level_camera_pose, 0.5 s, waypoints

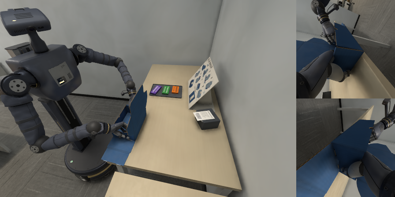R -165 693 505, 74 60 -31, 26 17 95, 0, tips 16 39 125, 25 53 125, 5 50 124, -12 51 120, -27 53 108. L -117 702 726, 50 82 -27, 31 12 94, 10, tips 15 -35 123, 21 -57 124, 4 -62 126, -13 -63 121, -27 -66 110. Base. Camera 721, -4 62 79, 100 6 0
R459673376574560469526517595000t500500500i500500500m500500500r500500500l500500500 L471676432550582473531512594010t500500500i500500500m500500500r500500500l500500500 B500500500

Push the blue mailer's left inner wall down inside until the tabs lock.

R459674377574560470525517595000t495524490i495485492m500499499l501500500 L471674432552581473532512594000t502492497i500501499
